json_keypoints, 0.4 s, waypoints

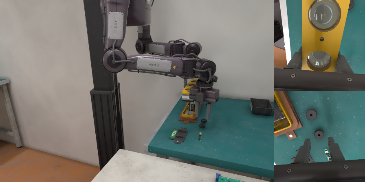R 376 -149 60, 0 0 -100, 89 -46 0, 36. L 339 28 112, 0 0 -100, 97 -23 0, 56. Base. Camera 278 -992 446, -21 93 -31, 98 20 -5
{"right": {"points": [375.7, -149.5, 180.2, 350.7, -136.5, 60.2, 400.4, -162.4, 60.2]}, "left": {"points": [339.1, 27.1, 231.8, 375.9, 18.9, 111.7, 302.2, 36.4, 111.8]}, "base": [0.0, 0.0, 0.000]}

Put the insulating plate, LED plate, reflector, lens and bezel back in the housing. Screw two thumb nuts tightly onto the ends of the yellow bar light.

{"right": {"points": [375.1, -148.4, 179.4, 350.3, -135.4, 59.4, 400.0, -161.3, 59.5]}, "left": {"points": [337.9, 27.2, 214.8, 370.0, 19.8, 94.8, 305.8, 34.2, 94.8]}, "base": [0.1, 0.1, 0.000]}
